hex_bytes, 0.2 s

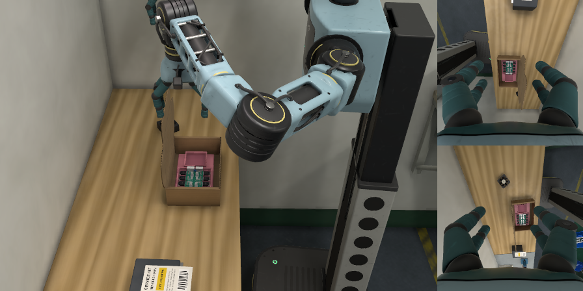R -145 613 1357, 0 100 0, 99 0 -12, 76, tips 19 -47 131, 19 45 132, -19 45 132, -19 -45 132. L -83 631 921, 0 100 0, -100 0 1, 82, tips 19 48 131, 19 -50 131, -19 -50 131, -19 50 131. Base. Camera 1045, 0 63 78, 100 0 0

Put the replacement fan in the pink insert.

84179FA497F27E89944768008008008008008008008008008008008007FF7F3A4C8008008007378007A18028008578038008568038007AA803800800800
